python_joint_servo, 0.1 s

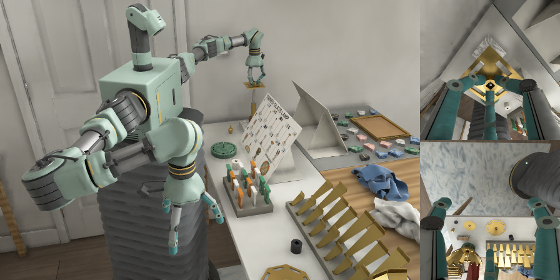R joints 117 85 -99 118 -127 132 76, 336 -450 373, 0 0 -100, 0 100 0, 142, tips 0 -82 147, 71 41 147, -71 41 147. L joints 108 92 -103 51 -130 114 -66, 255 785 287, 2 -1 -100, 98 21 2, 19, tips 0 18 145, 14 -8 145, -15 -9 146. Torso joints 431. Base. Camera 603 -1059 969, -27 83 -49, 95 30 -3
right.servo_j([2.040, 1.489, -1.726, 2.068, -2.225, 2.297, 1.334])
right.gripper.move(0.142)
right.move_thumb(0.000, -0.082, 0.147)
right.move_index(0.071, 0.041, 0.147)
right.move_middle(-0.071, 0.041, 0.147)
left.servo_j([1.892, 1.610, -1.804, 0.897, -2.263, 1.983, -1.158])
left.gripper.move(0.019)
left.move_thumb(0.000, 0.018, 0.145)
left.move_index(0.014, -0.008, 0.145)
left.move_middle(-0.015, -0.009, 0.146)
torso.move(0.431)
base.move(0.000, 0.000, 0.000)

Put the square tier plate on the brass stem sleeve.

left.servo_j([1.883, 1.610, -1.814, 0.896, -2.238, 1.960, -1.147])
left.gripper.move(0.018)
left.move_thumb(0.000, -0.010, 0.128)
left.move_index(-0.017, 0.011, 0.119)
left.move_middle(0.018, 0.013, 0.119)
